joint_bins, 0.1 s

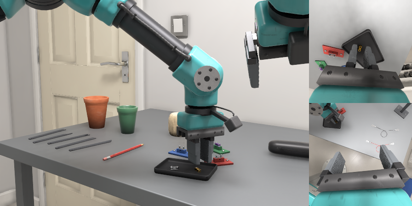R joints 5 12 111 22 23 108, 577 -333 262, 59 36 -72, 62 -77 13, 94. L joints -26 62 77 -23 52 -64, 702 -53 41, 0 -1 -100, -96 28 -1, 20. Camera 111 -589 294, 64 75 -16, 76 -65 0

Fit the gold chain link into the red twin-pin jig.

128 128 128 128 128 128 255 128 129 128 128 128 128 55
